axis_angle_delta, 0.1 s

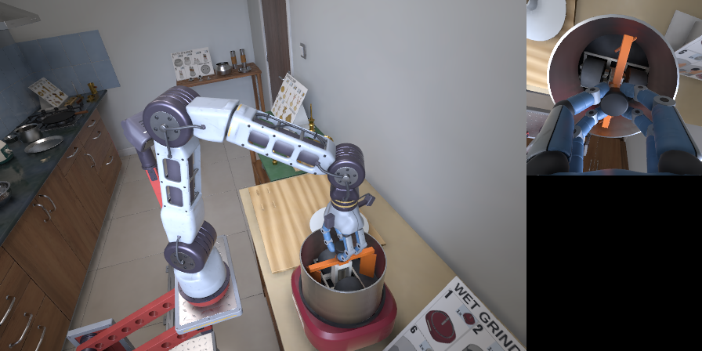R 676 -204 267, 0 -1 -100, 26 -97 1, 13, tips 20 -14 145, 18 16 145, -18 15 145, -18 -15 145. Base. Camera 419 -671 870, 14 81 -56, 96 -25 -12

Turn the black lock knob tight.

position: 0.1 -0.1 0.2; rotation: -0.01 -0.02 -1.00 27.5; gripper: 0.0; thumb: -0.2 2.5 -1.4; index: 0.0 -3.6 -2.2; middle: 0.1 -3.7 -2.3; ring: 0.0 3.7 -2.3
